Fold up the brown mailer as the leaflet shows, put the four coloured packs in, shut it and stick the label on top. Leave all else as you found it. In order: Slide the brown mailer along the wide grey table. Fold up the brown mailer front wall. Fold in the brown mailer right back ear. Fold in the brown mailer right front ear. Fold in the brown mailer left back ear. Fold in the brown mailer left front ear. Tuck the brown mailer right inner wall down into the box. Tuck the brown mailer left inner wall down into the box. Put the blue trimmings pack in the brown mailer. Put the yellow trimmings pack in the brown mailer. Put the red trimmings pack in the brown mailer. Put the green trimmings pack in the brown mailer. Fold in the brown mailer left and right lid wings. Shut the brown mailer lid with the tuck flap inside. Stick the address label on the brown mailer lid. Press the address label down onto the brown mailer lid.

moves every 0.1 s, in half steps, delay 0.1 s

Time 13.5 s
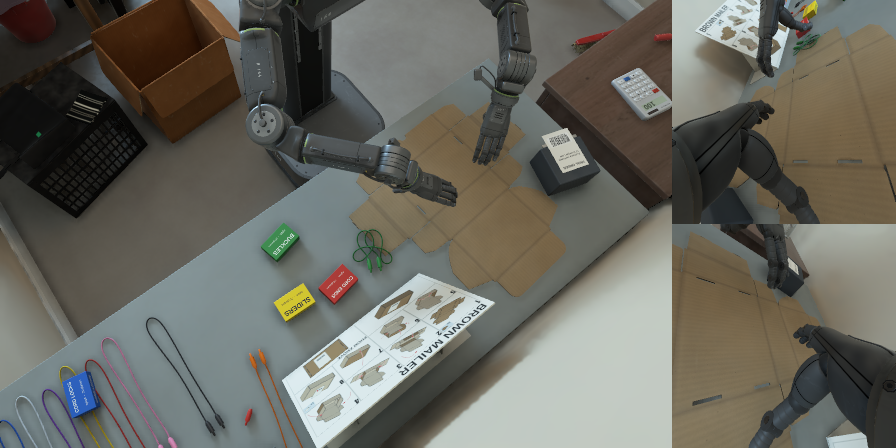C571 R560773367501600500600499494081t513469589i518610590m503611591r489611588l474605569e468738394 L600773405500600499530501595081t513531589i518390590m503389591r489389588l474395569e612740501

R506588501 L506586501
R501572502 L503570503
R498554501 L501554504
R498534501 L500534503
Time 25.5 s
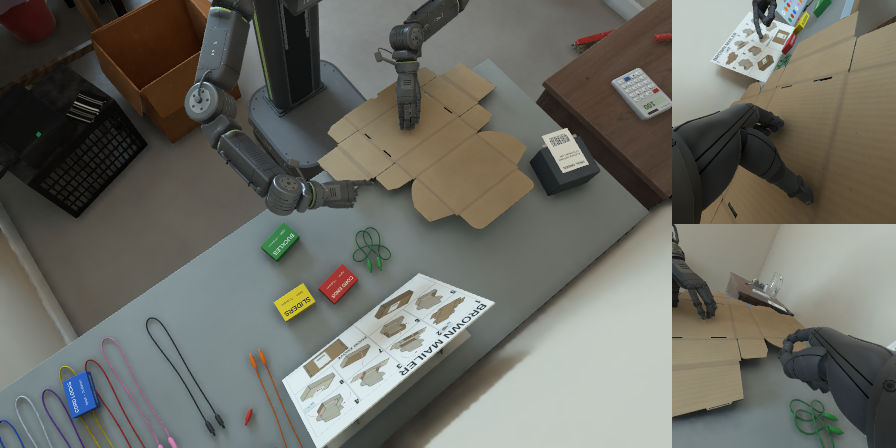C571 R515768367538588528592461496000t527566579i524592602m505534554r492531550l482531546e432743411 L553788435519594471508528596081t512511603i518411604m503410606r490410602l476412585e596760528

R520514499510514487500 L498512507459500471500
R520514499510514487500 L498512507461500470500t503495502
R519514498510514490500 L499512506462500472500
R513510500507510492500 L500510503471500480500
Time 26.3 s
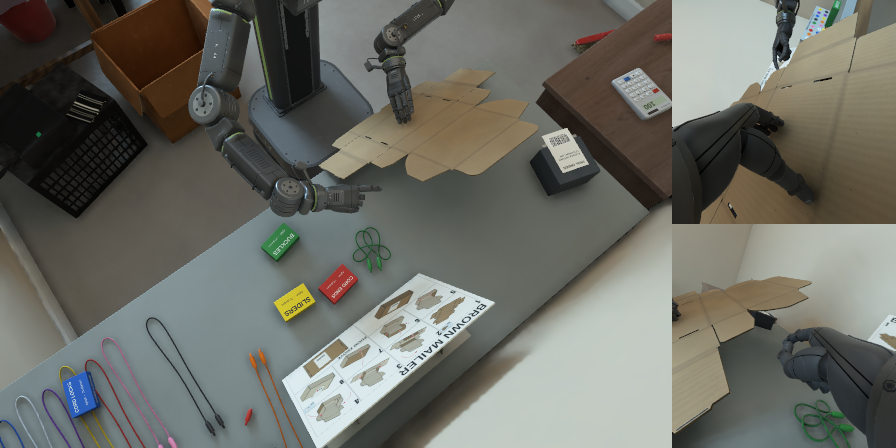C571 R520771366550581530586453482000t527566579i524592602m505534553r492531550l482531546e432747412 L552789436539573444518554582081t512511603i518411604m503410606r490410602l476412585e591768536

Lm501502500
hold
hold
R503500500
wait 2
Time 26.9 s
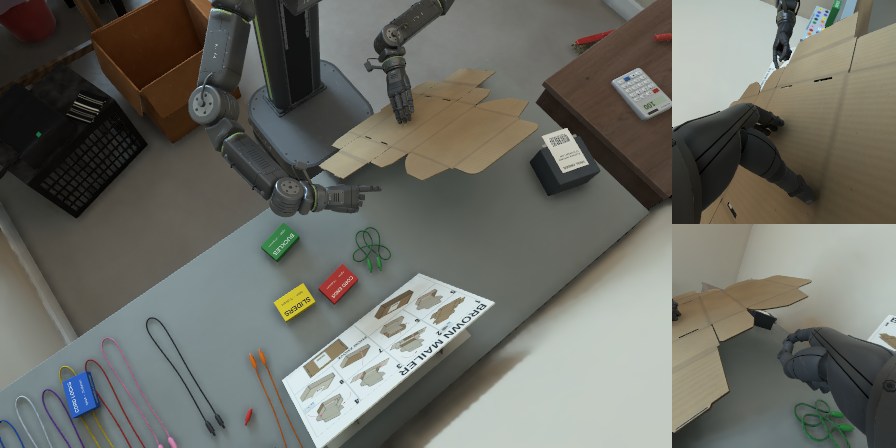C571 R520771366550581530586453482000t527566579i524592602m505534553r492531550l482531546e432747412 L553789436539573444518554582081t513511603i518411604m503410605r490410602l476412585e591768536

hold
R530500522513494497500 Lt503494502
R562500545526488497500
R584500563537482496500
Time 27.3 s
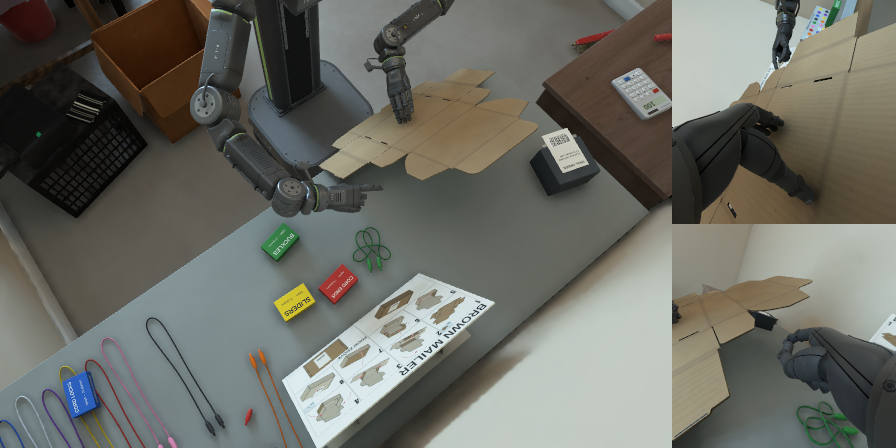C571 R524771369550579536586453482000t527566579i524592602m505534553r492531550l482531546e435748412 L553789436539573444518554582081t513511603i518411604m503410605r490410602l476412585e591768536

R591500568540482496500e573514495
R592500570542480495500e578514498
R590498571539482494500e578514501
R583486577533484494500e558516505 Lm501503501
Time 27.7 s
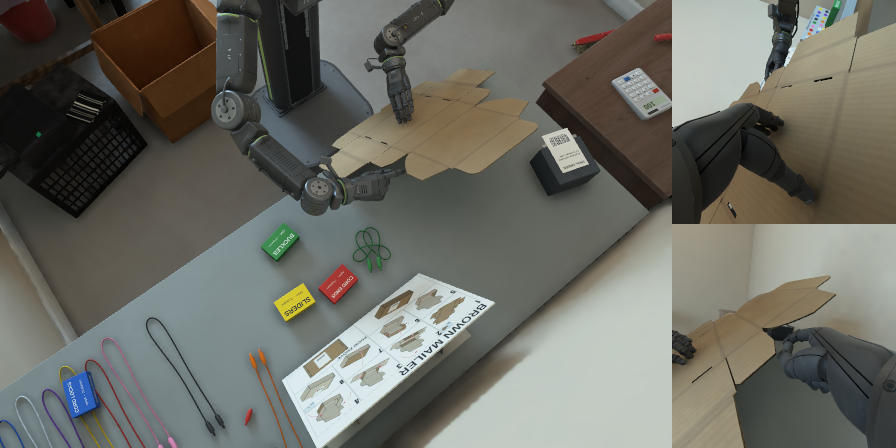C571 R539771382547566559587456481000t527566579i524592602m505534553r492531550l482531546e448751412 L553789436539573444518554582081t513511603i518411604m503410605r490410602l476412585e591768536

R568476578525488496500 L505506496501500502500
R542480556512486498500 L506504495513500510500
R522494524498482501500 L507504492528498519500
R508508501488478502500 L508504491537498527500e522466464
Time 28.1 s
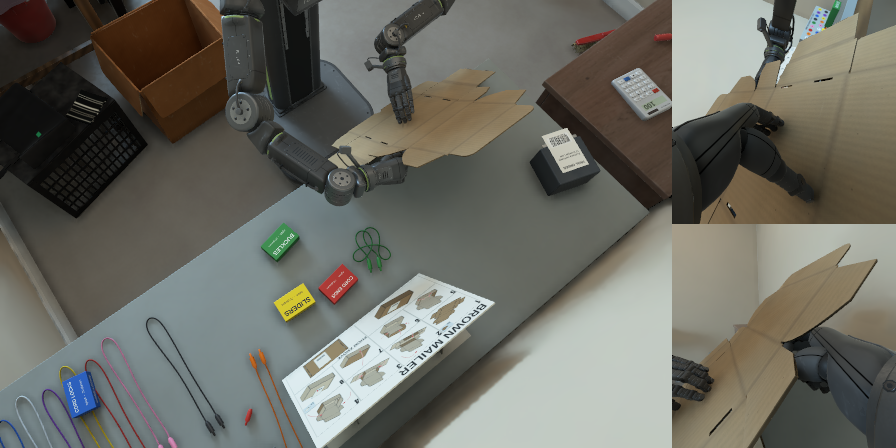C571 R547768392542559569588456484000t527566579i524592602m505534553r492531550l482531546e454752412 L553788436536577447516551585081t514508604i518411604m503410604r490410602l476412585e592767535

R505516493484478503500 L510504490541498529500t501497501
R501520494483478504500 L511508491545500530500t500499500
R497524497481478505500 L511508491547500529500t499501500
R494526499481478505500t503499500 L510510490548500531500t498502500m501503503
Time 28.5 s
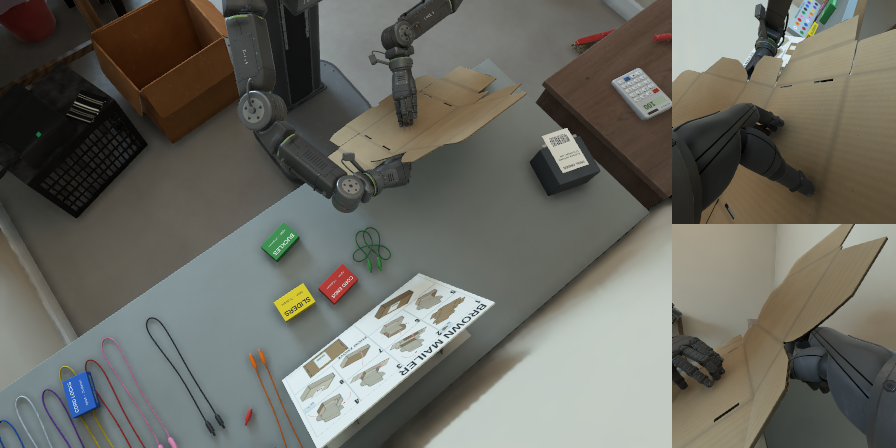C571 R548772391532566568590457499000t526566579i524592602m505534553r492531550l482531546e463749412 L553788435522591465509534594081t515506605i518411604m503410604r490410602l476412585e596761529

R494528502480480504500e530476496 L508510491548498531500t498503499
R491530505480480504500e522472492 L509512492548498531500t498503499m501503503
R489528509478480505500t503501499e510470490 L508512494545500530500t498503499
R486520514474482503500e487478487 L506512498533500522500t498503499m501502502
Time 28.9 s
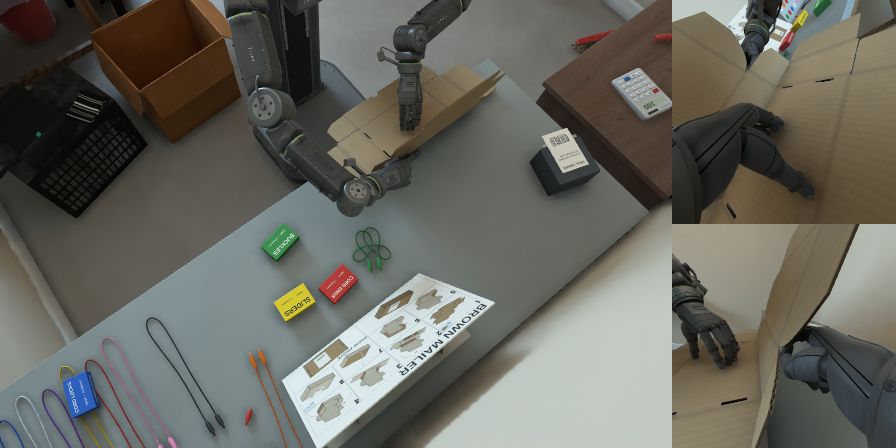C571 R547777391524572565590459512000t527565580i524592602m505534553r492531550l482531546e467746411 L554788434507599485505515599081t514508604i518411604m504411605r490410602l476412585e597756525

R484510521467484501500 Lt497503499
R482502525463484499500
R479500528460486499500 Lm500500501
R479502528460488501500 Lt497502499
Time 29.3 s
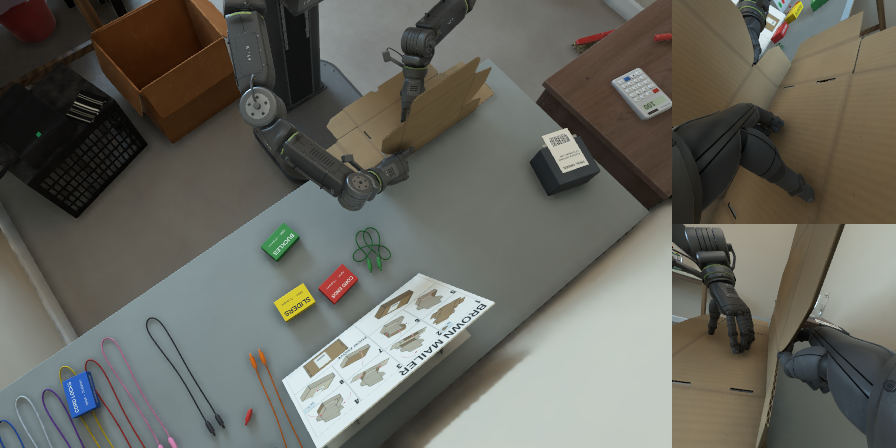C571 R544779393518583553589463528000t528566579i524592602m505534553r492531550l482531546e462743409 L554788434500600495505505600081t513510603i518411604m505413606r490410602l476412585e598754521

R480502526460490501500t501499501
R481504528460492504500 Lm499498500
R483506527461494503500 L503512503
R488506520473496501500t500498503 Lm498497500
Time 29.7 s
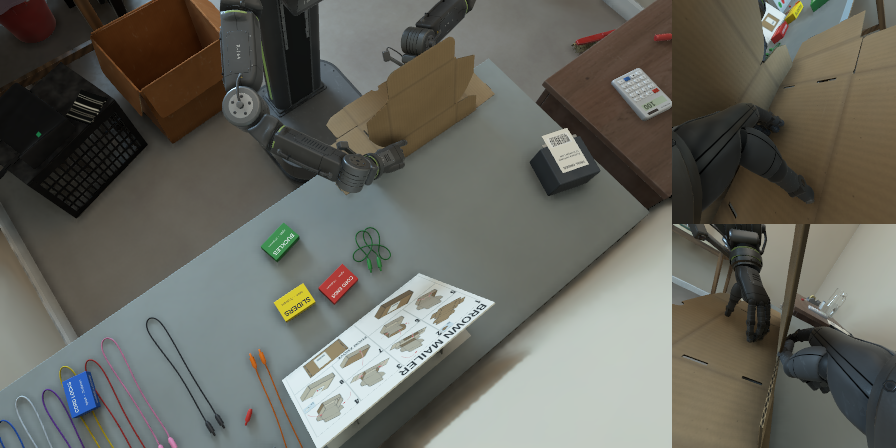C571 R540780397514594530587473542000t528567578i524592602m505534553r492531550l482531546e450741407 L553788434500600495505505600081t513511603i518411604m505412606r490410602l476412585e598754521

Lm498497500
Rt500497503
R500500503498500501500 Lm498497500
L503510503503500500500
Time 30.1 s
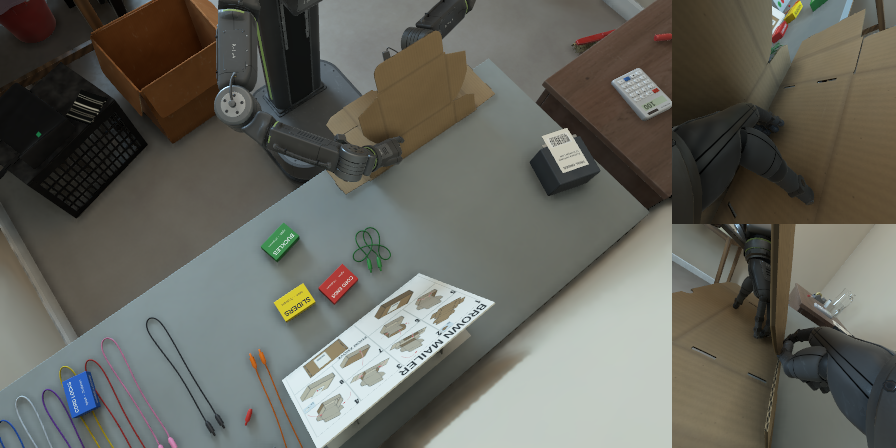C571 R539780399514596525586476544000t528566579i524592602m505534553r492531550l482531546e448740407 L554788434500600495505505600081t512511603i518411604m504412606r490410602l476412585e598754521

Rt500498502 Lm498497499
hold
hold
L503510503t498500499
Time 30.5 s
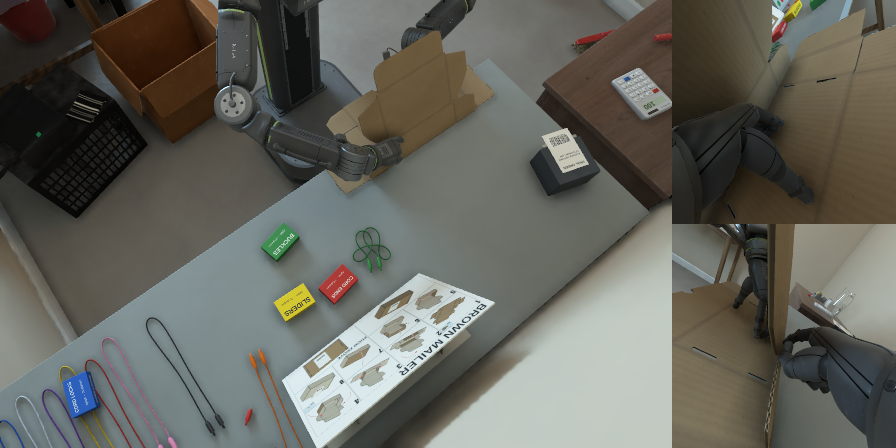C571 R539780399514596525587476544000t528566579i524592602m505534553r492531550l482531546e448740407 L554789434500600496505504600081t513511603i518411604m503409605r490410602l476412585e598754521

hold
hold
Rt499498502 Lt498499500
Lt499497501i500501500m500501500
Ri501501500 Lt500492502i499504501m501502500
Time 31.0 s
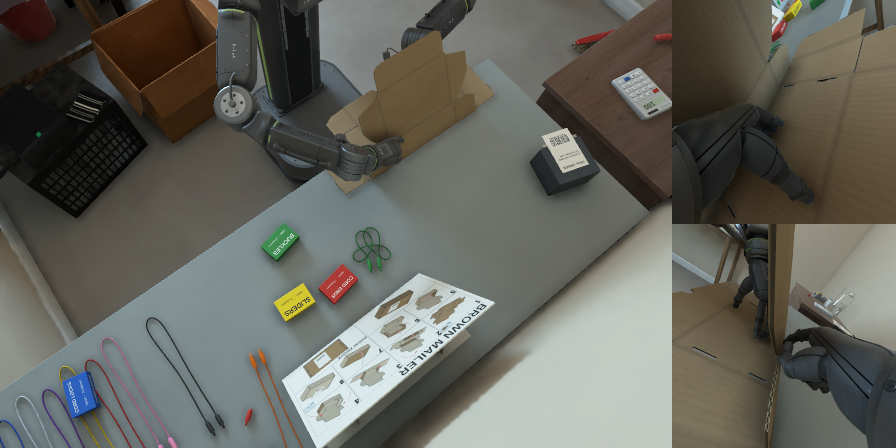C571 R539780399514596524587476544000t527565579i524592602m505534553r492531550l482531546e448740407 L554789434500600496505504600081t513512602i518411604m503409605r490410602l476412585e598754521

Lt500489503i499505502m501503501
Lt500490503i500502501m500504501
Lt500493502m500504501
Lt500495502i500499500m500503501
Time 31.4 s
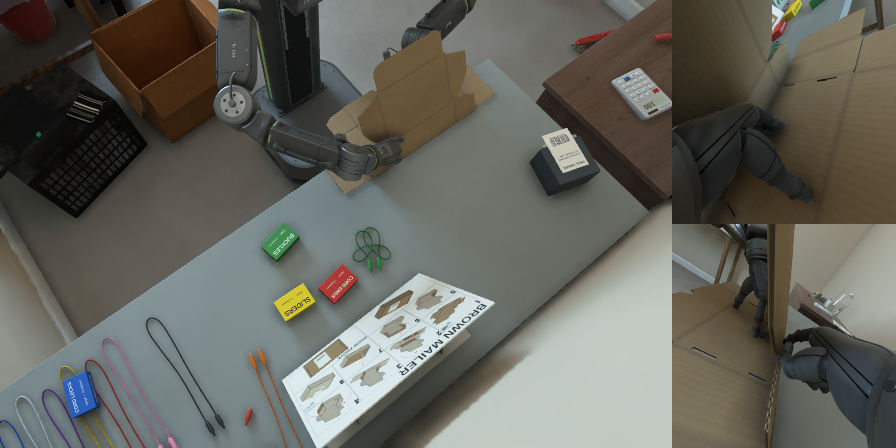C571 R539780399514596524587476544000t527565580i524593602m505534553r492531550l482531546e448740407 L554789434500600497505503600081t513510603i518415606m503409604r490410602l476412585e598754521

Ri500499500 Lt500496501i500498499
Rt500499501 Lt500497501
Lm500502501
Rt501499501 Lt500498501i500497499
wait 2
Li500497499
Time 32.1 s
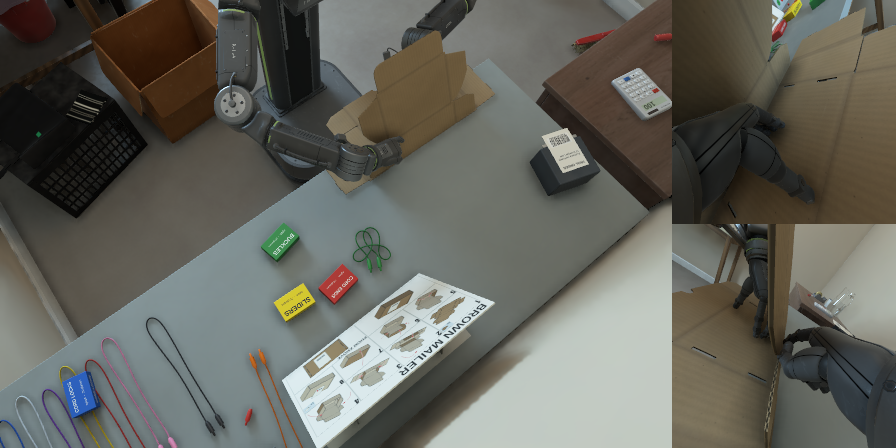C571 R539780398514596524587476544000t527565579i524592602m505534553r492531550l482531546e448740407 L554789434500600496505504600081t513511603i518414605m503409605r490410602l476412585e598754521

hold
hold
Lt499499500
hold
hold
Lt500498501
hold
Rt500500501
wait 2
R507498492514502499500
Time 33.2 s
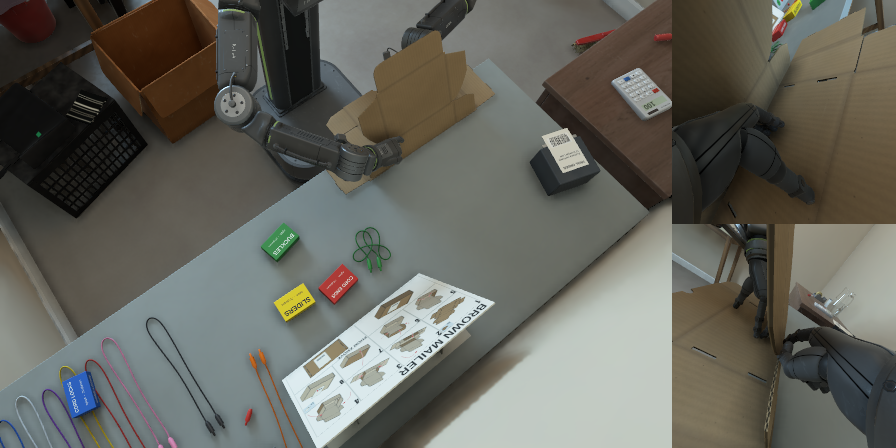C571 R539780399514596525587476544000t527566580i524592602m505534553r492531550l482531546e448740407 L554789434500600496505504600081t513511603i518413605m503409605r490410602l476412585e598754521

R515496483529504497500
R521496475540506496500
R523498474544508498500
R523498474544512498500t500499501
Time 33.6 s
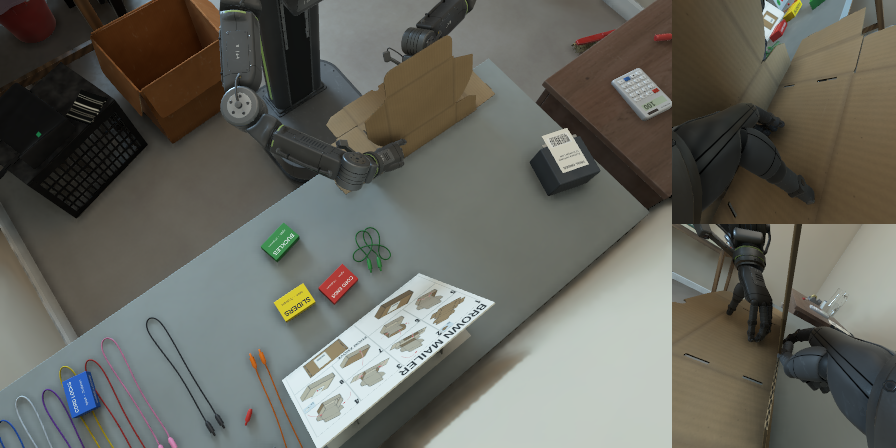C571 R541779396515592537587470539000t527566579i524592602m505534553r492531550l482531546e453742408 L554789434500600496505504600081t513511603i518413605m503409605r490410602l476412585e598754521

R524500476543514499500
R519502472534516501500
R513504469524518501500
R504506463510518502500t500499500
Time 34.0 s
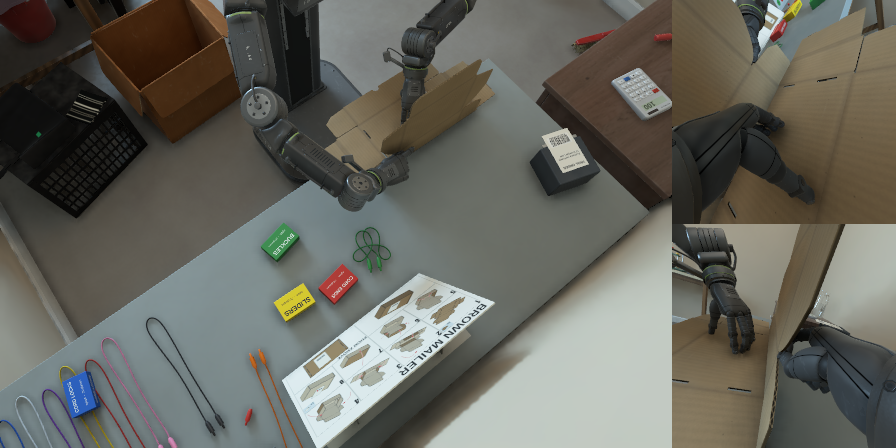C571 R545779392519579558590462522000t527566580i524592602m505534553r492531550l482531546e466744410 L554789434500600496505504600081t513511603i518413605m503409605r490410602l476412585e598754521

R492508458497518503500
R462504446487516503500
R430498436480516504500e443482484
R407494429477514503500
